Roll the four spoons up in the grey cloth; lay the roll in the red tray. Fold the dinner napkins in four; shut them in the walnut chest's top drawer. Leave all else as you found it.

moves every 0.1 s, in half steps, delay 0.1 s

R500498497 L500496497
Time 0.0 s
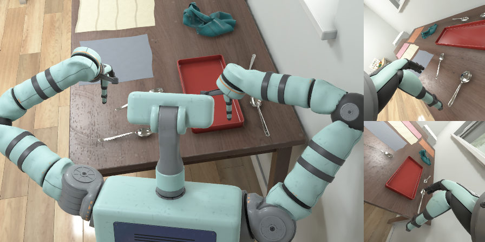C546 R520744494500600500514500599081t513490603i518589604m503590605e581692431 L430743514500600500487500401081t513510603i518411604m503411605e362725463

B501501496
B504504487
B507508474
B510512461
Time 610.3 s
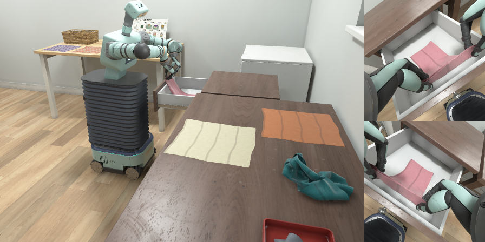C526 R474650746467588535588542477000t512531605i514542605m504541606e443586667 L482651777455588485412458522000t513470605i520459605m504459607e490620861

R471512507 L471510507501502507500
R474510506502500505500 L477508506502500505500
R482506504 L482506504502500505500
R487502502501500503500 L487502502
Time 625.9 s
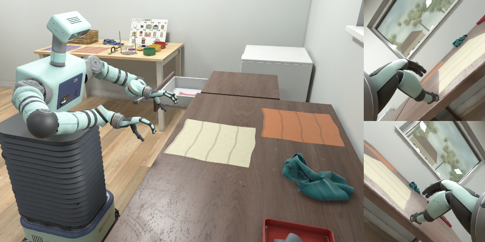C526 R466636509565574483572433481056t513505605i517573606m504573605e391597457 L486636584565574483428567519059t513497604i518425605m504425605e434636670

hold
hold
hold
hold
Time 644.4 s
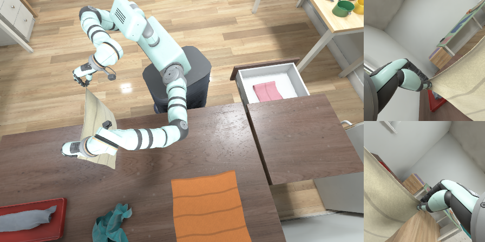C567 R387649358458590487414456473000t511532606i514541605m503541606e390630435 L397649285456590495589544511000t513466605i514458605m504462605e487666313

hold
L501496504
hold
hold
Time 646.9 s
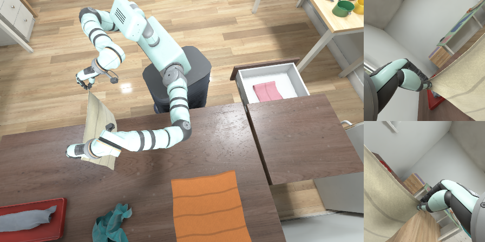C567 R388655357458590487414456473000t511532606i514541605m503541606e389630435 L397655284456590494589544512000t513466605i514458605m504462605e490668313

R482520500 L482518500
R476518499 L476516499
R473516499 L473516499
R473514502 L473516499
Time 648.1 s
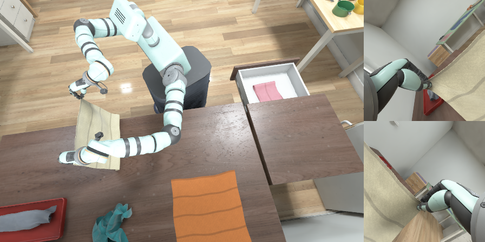C567 R370670355459590486414456473000t511532606i514541605m503541606e375643435 L380670282456590494589544512000t513466605i514458605m504462605e479676311

R470522499 L472522500
R470522499 L470522499498500501500
R469522500500500503500 L469520500
R467522501 L467520498
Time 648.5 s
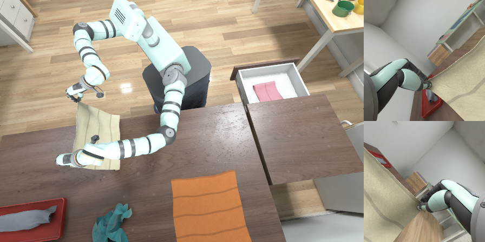C567 R364676354458590486414456473000t511532606i514541605m503541606e372648435 L373675281456590494589544512000t513466605i514458605m504462605e474679311

R469520500 L467520498498500501500
R469522500498500501500 L467522498
R467522498 L469522500500500503500
R467522498500500503500 L469520500
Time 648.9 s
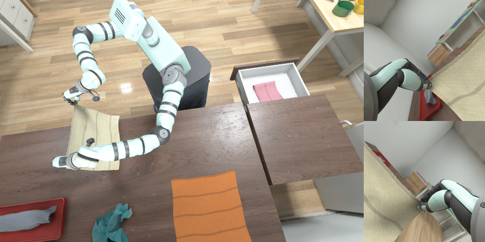C567 R356681353457589486415455473000t511532606i514541605m503541606e368653436 L366681280456589494589545512000t513466605i514458605m504462605e467682312

R467522498 L467520498500500503500
R469522500498500501500 L466520500
R467522501497500503500 L469520500497498503500
R467520501 L469520500498498504500
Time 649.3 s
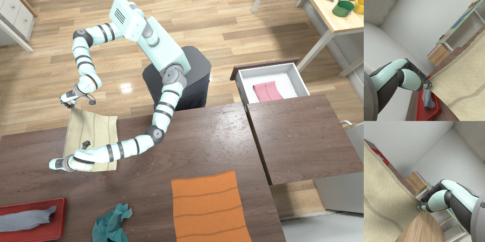C567 R349687352456589486415454473000t511532606i514541605m503541606e365658436 L358686279454589494588546512000t513466605i514458605m504462605e460684314

R469520500500500503500 L470520499
R470518499498500504500 L469520500500500503500
R470520499498500504500 L470518501498500504500
R470518499498500504500 L472516500498500504500
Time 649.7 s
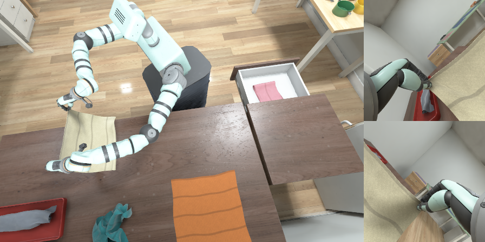C567 R341692351454587485417452474000t511532606i514541605m503541606e363662437 L351692278452588494587548512000t513466605i514458605m504462605e453687316

R472518500498500504500 L470516499498500504500
R472518500498500504500 L472518500498500504500
R472518500498500504500 L472516500498500504500
R474516500498500504500 L476514499498500504500
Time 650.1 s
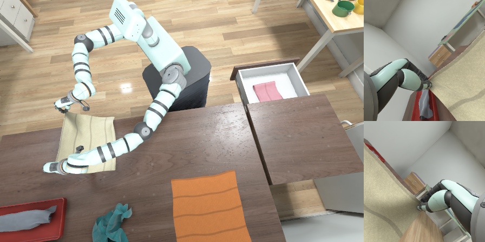C567 R334697350451586485418449474000t511532606i514541605m503541606e361666437 L344697277450586493585551511000t513466605i514458605m504462605e446688320

R479512499 L481512503498500504500
R486508502 L488506505
R493504504498500501500 L494502505
hold
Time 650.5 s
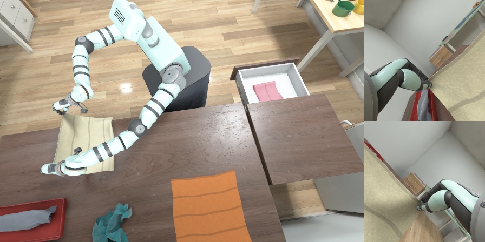C567 R330700349450585484419448474000t511532606i514541605m503541606e360669437 L339700276448585493584553511000t513466605i514458605m504462605e439687324

R500496503 L502496506
hold
hold
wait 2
L506494508
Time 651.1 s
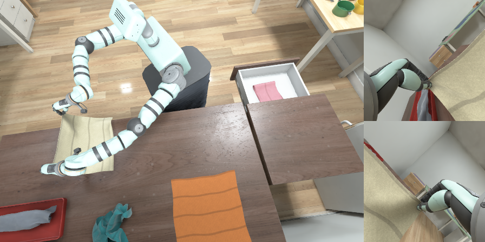C567 R329700349450585484419447475000t511532606i514541605m503541606e360669437 L339700276448585493584553511000t513466605i514458605m504462605e438687325

L508494509
L508496509
hold
hold
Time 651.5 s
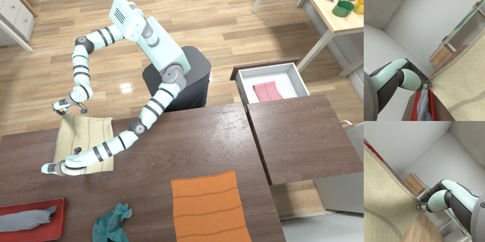C567 R329700349450585484419447475000t511532606i514541605m503541606e360669437 L339700276448585493584553511000t513466605i514458605m504462605e439688324

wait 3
R501492504 L502490506
R504488505 L505486506501500502500
R504480505 L505480506
R503474503500500503500 L505474506498500501500
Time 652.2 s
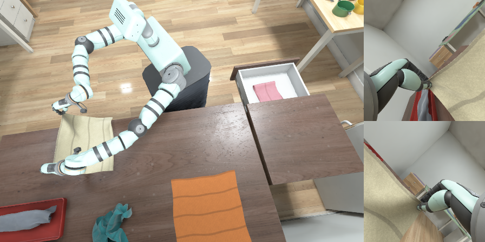C567 R329699349450585484419447475000t511532606i514541605m503541606e360668437 L339699276447585493584553511000t513466605i514458605m504462605e439687324

R503472503 L506468508
R504470505498500501500 L505466506500500503500
R504468505498500501500 L505468506
R504468505500500503500 L506468508500500503500
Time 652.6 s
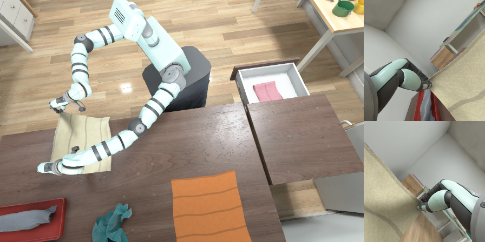C567 R330694349449584484420446475000t511532606i514541605m503541606e361666438 L340693276446584493583554511000t513466605i514458605m504462605e439685324

R503470503500500503500e507484499 L505468506
R503472503 L505472506500500503500
R502478506498500501500 L505478506
R501486504 L505486506498498501500
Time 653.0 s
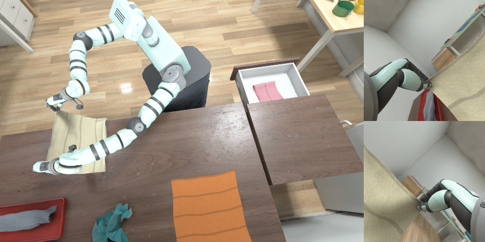C567 R330687349447583483421445475000t511532606i514541605m503541606e362662438 L340687276445583493582556511000t513466605i514458605m504462605e439682324

L504490507
R503494503
hold
hold
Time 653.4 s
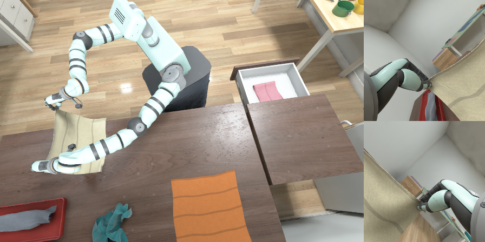C567 R330686349447583483421444475000t511532606i514541605m503541606e362662438 L340686276445583492582556511000t513466605i514458605m504462605e440682323

hold
hold
hold
hold
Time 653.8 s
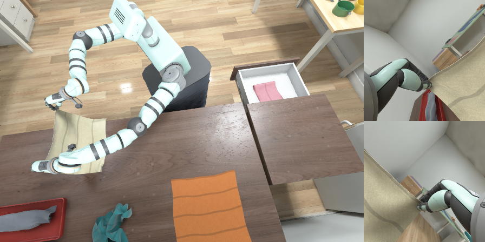C567 R330686349447583483421444475000t511532606i514541605m503541606e362662438 L340686276445583492582556511000t513466605i514458605m504462605e440682323

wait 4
R498492504498500501500 L499492506
R494488502500500503500 L497488505500500503500
R493486504500500503500 L495484507
R495486504 L497486505
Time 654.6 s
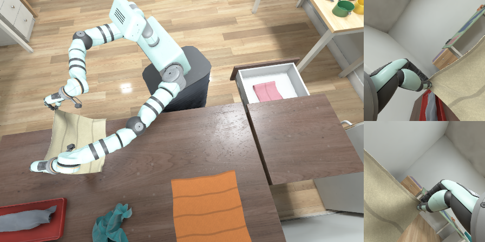C567 R329685349446583483421444475000t511532606i514541605m503541606e362661438 L339685276444582492582557511000t513466605i514458605m504462605e439681324

R497490503498500501500 L499490506498500501500
hold
R501502504 L505502506
R501508504 L505508506
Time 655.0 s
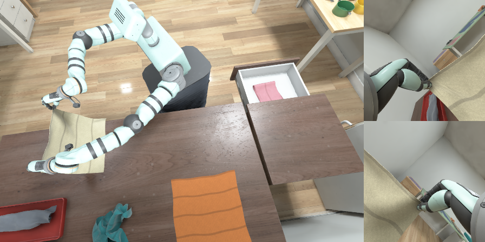C567 R328684349445582483422443475000t511532606i514541605m503541606e362661438 L338683276443582492581557511000t513466605i514458605m504462605e437679326

R500516503 L502516506
R498524504500500497500 L501522507500500497500
R498532504 L501528507
R498534504 L501532507
